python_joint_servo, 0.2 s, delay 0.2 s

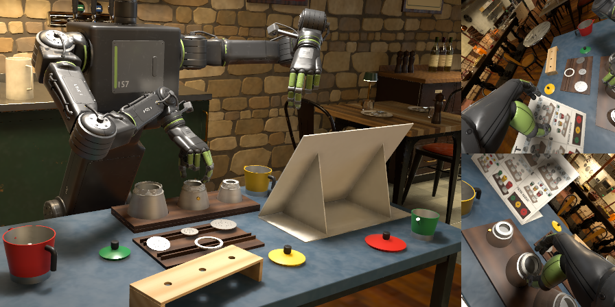R joints 60 7 -96 128 21 -104 92, 287 76 104, 3 1 -100, 94 33 3, 55, tips 15 11 125, 24 82 125, 7 82 125, -10 40 66, -22 39 60. L joints 94 65 -73 103 103 -74 -10, 471 254 332, -1 0 -100, -64 77 1, 63, tips 15 -7 125, 24 -86 125, 7 -86 125, -10 -40 66, -22 -39 60. Torso joints 474. Base. Camera 1501 -795 567, -75 61 -26, 62 78 6
right.servo_j([1.055, 0.120, -1.683, 2.232, 0.364, -1.823, 1.599])
right.gripper.move(0.055)
right.move_thumb(0.015, 0.011, 0.125)
right.move_index(0.024, 0.082, 0.125)
right.move_middle(0.007, 0.082, 0.125)
right.move_ring(-0.010, 0.040, 0.066)
right.move_little(-0.022, 0.039, 0.060)
left.servo_j([1.639, 1.142, -1.272, 1.803, 1.805, -1.285, -0.181])
left.gripper.move(0.063)
left.move_thumb(0.015, -0.007, 0.125)
left.move_index(0.024, -0.086, 0.125)
left.move_middle(0.007, -0.086, 0.125)
left.move_ring(-0.010, -0.040, 0.066)
left.move_little(-0.022, -0.039, 0.060)
torso.move(0.474)
base.move(0.000, 0.000, 0.000)

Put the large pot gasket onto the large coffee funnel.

right.servo_j([1.103, 0.229, -1.622, 2.308, 0.430, -1.772, 1.524])
right.move_index(0.024, 0.081, 0.125)
right.move_middle(0.006, 0.082, 0.125)
right.move_ring(-0.010, 0.040, 0.067)
right.move_little(-0.021, 0.039, 0.060)
left.servo_j([1.576, 1.078, -1.309, 1.867, 1.691, -1.184, -0.055])
left.gripper.move(0.073)
left.move_thumb(0.015, -0.002, 0.125)
left.move_index(0.024, -0.091, 0.125)
left.move_middle(0.007, -0.091, 0.125)
left.move_little(-0.021, -0.040, 0.059)
